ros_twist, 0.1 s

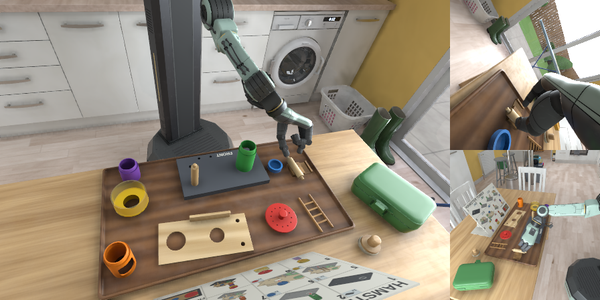R 690 -46 71, 44 -14 -88, 38 92 4, 16, tips 20 32 149, 20 81 150, 8 53 90, -13 48 80. Base. Camera 949 -625 659, -49 48 -73, 63 77 9

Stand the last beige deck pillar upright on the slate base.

twist: {linear: {x: 0.007, y: 0.002, z: -0.006}, angular: {x: -0.03, y: -0.01, z: 0.00}}
gripper: {position: 0.016}
thumb: {thumb_x: 0.000, thumb_y: 0.000, thumb_z: 0.000}
index: {index_x: 0.000, index_y: 0.000, index_z: 0.000}
middle: {middle_x: 0.000, middle_y: 0.000, middle_z: 0.000}
ring: {ring_x: 0.000, ring_y: 0.000, ring_z: 0.000}
cmd_vel: {linear: {x: 0.000, y: 0.000}, angular: {z: 0.00}}
